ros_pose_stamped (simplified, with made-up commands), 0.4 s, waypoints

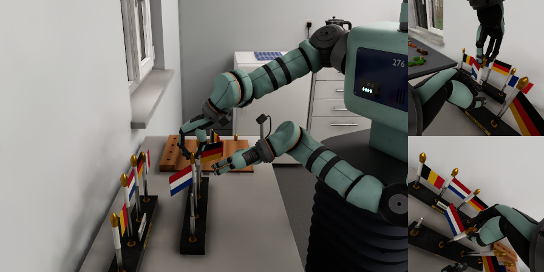R 548 -145 204, 0 0 -100, 77 -64 0, 9, tips 12 29 104, 20 51 105, 5 51 104. L 472 -153 153, 42 -74 -53, -87 -50 0, 13, tips 13 -27 104, 18 -52 105, 4 -52 105. Base. Camera 841 602 589, -37 -85 -38, -92 40 -1
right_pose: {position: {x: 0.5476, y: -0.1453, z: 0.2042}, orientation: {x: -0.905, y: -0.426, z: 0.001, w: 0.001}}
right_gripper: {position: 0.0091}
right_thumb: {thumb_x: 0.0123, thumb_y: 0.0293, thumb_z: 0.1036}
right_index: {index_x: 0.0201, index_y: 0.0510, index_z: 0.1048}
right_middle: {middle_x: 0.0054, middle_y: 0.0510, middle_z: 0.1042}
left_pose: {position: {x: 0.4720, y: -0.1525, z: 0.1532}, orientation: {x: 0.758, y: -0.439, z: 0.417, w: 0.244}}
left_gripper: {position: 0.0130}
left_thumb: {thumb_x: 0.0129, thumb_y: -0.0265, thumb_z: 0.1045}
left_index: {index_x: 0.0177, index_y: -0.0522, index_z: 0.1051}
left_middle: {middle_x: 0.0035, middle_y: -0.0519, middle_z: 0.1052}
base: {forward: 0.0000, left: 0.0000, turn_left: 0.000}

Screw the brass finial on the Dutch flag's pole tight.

right_pose: {position: {x: 0.5493, y: -0.1456, z: 0.2054}, orientation: {x: -0.928, y: -0.373, z: 0.000, w: -0.004}}
right_gripper: {position: 0.0148}
right_thumb: {thumb_x: 0.0120, thumb_y: 0.0262, thumb_z: 0.1037}
right_index: {index_x: 0.0203, index_y: 0.0545, index_z: 0.1048}
right_middle: {middle_x: 0.0054, middle_y: 0.0540, middle_z: 0.1043}
left_pose: {position: {x: 0.4723, y: -0.1528, z: 0.1531}, orientation: {x: 0.758, y: -0.439, z: 0.417, w: 0.244}}
left_gripper: {position: 0.0138}
left_thumb: {thumb_x: 0.0128, thumb_y: -0.0269, thumb_z: 0.1046}
left_middle: {middle_x: 0.0035, middle_y: -0.0521, middle_z: 0.1053}
base: {forward: 0.0000, left: 0.0001, turn_left: 0.000}
